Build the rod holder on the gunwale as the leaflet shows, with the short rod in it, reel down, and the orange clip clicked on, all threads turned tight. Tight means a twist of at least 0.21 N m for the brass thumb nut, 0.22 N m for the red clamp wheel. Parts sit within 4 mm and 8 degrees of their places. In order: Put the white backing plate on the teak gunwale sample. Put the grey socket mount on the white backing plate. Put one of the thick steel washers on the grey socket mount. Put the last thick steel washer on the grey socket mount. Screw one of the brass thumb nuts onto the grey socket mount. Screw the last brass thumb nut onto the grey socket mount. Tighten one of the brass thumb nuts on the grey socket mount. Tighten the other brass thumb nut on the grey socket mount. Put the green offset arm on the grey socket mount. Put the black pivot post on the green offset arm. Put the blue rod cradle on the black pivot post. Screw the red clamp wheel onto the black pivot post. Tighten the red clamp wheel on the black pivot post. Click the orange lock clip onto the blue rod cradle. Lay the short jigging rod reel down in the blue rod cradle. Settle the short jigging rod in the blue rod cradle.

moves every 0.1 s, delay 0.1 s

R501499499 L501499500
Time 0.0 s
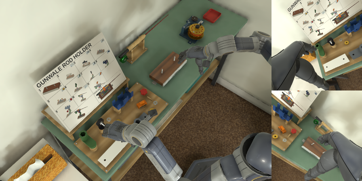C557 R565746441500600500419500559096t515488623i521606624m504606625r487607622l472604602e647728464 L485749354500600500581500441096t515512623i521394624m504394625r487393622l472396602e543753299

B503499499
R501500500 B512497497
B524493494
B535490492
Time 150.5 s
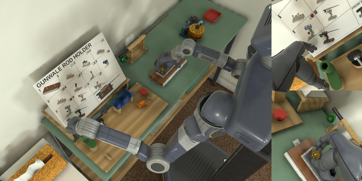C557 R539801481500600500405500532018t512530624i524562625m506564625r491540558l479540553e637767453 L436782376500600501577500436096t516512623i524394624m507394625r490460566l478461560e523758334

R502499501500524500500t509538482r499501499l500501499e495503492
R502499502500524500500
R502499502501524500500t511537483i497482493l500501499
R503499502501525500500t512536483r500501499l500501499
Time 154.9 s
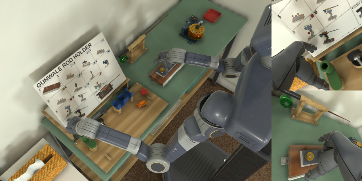C557 R539794481500600500469500595071t515488623i516605624m506543577r490540566l479539559e623766455 L436782376500600501577500436096t516512623i524394624m507394625r490460566l478461560e523758334

hold
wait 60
Ri501500500m500500501
Ri503500500m500501513
Ri506500501m499517537
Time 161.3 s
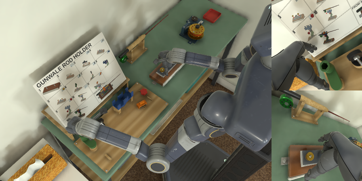C557 R539794481500600500469500595071t515488623i516605624m506543578r490540566l479539559e623766455 L436782376500600501577500436096t516512623i524394624m507394625r490460566l478461560e523758334

Ri507500501m499541547
Rm501553535
Ri503500500m501543514
Rm501527502
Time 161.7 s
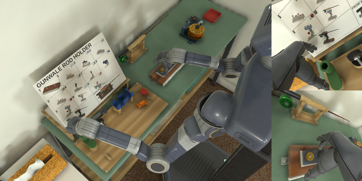C557 R539794481500600500469500595094t515488623i523605624m506588625r490540566l479539559e623766455 L436782376500600501577500436096t516512623i524394624m507394625r490460566l478461560e523758334

hold
hold
hold
R501499500500492500500t500504501i500497500m500496500
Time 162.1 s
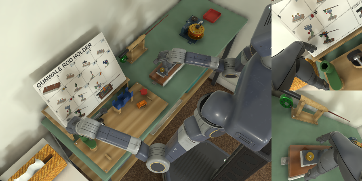C557 R539794481500600500469500595096t515488623i524603625m506606625r490540566l479539559e623766455 L436782376500600501577500436096t516512623i524394624m507394625r490460566l478461560e523758334

R501498501500484500500t500511501i500489500m500488500
R502499501500482500500t500513501
R502499500500482500500t500513500i500494499m500488500
R501500499500482500500t500512500i500492499m500488500
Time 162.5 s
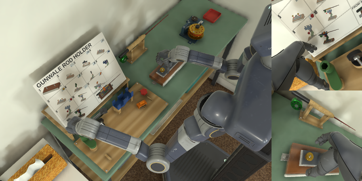C557 R539793481500600500449500586079t515500624i523592626m506595625r490540566l479539559e627767453 L436782376500600501577500436096t516512623i524394624m507394625r490460566l478461560e523758334

R501501499500482501500t500513500i500489500m500488500
R501501500500483501500t500514500i500489500m500488500e510500499
R501501500500483500500t500511500i500488500m500488500
R502502500500482500500t500504500i500498500m500498500
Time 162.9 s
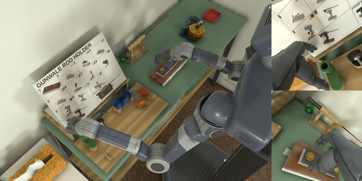C557 R539794481500600501425500566047t515517624i523579626m506578626r490540566l479539559e632767451 L436782376500600501577500436096t516512623i524394624m507394625r490460566l478461560e523758334

R502503500499482500500t501516497i499491499m500492498r500500498l500500498
R501503500500483500500t500499500i500499500m500499500r500500501l500500501
R501503500500484500500t501513498i500490499m500490498r500500499l500500499
R501503500500486500500t499496501i501500500m500501501r500500501l500500501
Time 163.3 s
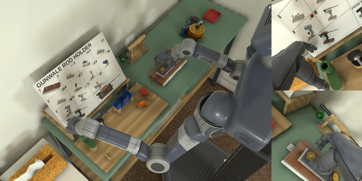C557 R539795481500600500412500547035t516524624i523574625m506573625r490540565l479539559e634767452 L436782376500600501577500436096t516512623i524394624m507394625r490460566l478461560e523758334

R501503500500489500500t499497500m500501500
R502505500500494500500t499493501
R501507500
R501509500500503500500
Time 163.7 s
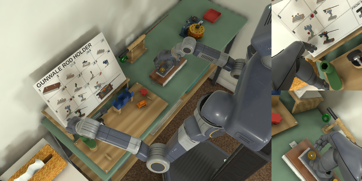C557 R539797481500600500406500534037t515521624i524573625m506573625r490540566l479539559e636767453 L436782376500600501577500436096t516512623i524394624m507394625r490460566l478461560e523758334

R502509499500506500500
R501506499500506501500
R501504500500506501500
R501502500500504500500
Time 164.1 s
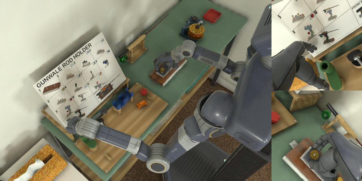C557 R539801481500600500409500541038t515520624i524573625m506573625r490540566l479539559e636768450 L436782376500600501577500436096t516512623i524394624m507394625r490460566l478461560e523758334

R501501500
hold
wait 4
Rt500502500i500499500m500499500
Rt500510500i500491500m500491500
